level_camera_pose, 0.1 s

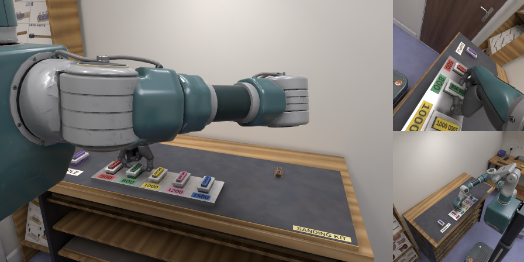R -173 421 767, -3 100 -2, -94 -2 35, 17, tips 17 23 107, 18 65 108, 6 45 65, -10 43 57, -22 41 52. Base. Camera 456, 0 36 93, 100 -1 0
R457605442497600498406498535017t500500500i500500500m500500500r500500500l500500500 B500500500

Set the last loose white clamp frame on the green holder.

R457606442497600497406498535002t500502499i501494497
